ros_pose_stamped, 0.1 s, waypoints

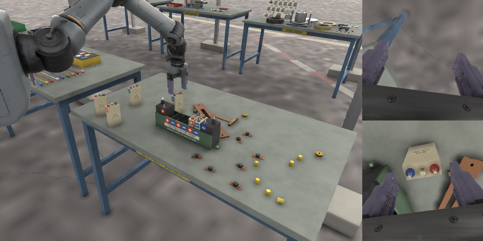R 267 -738 129, 0 0 -100, 33 -94 0, 76. L 578 -52 148, 0 0 -100, 0 100 0, 94. Base. Camera -808 -280 660, 78 -35 -52, -40 -91 1
right_pose: {position: {x: 0.2668, y: -0.7384, z: 0.1289}, orientation: {x: -0.986, y: -0.167, z: -0.001, w: 0.001}}
right_gripper: {position: 0.0756}
left_pose: {position: {x: 0.5782, y: -0.0523, z: 0.1476}, orientation: {x: 0.000, y: 1.000, z: 0.000, w: 0.000}}
left_gripper: {position: 0.0940}
base: {forward: 0.0000, left: 0.0000, turn_left: 0.000}

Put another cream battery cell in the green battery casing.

right_pose: {position: {x: 0.2667, y: -0.7381, z: 0.0983}, orientation: {x: -0.986, y: -0.167, z: 0.001, w: 0.002}}
left_pose: {position: {x: 0.5782, y: -0.0520, z: 0.1481}, orientation: {x: 0.000, y: 1.000, z: 0.000, w: 0.000}}
base: {forward: -0.0005, left: -0.0002, turn_left: 0.000}
